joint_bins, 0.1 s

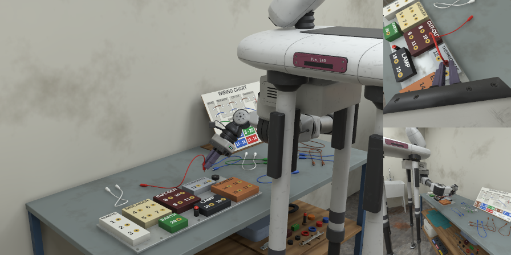R joints 95 81 -99 123 111 -57 -54, 626 -70 100, 23 65 -72, 95 -32 2, 10. Torso joints 666. Base. Camera -571 1093 772, 71 -64 -30, -68 -74 -2

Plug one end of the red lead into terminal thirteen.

132 126 125 128 127 128 124 0 128 128 128 128
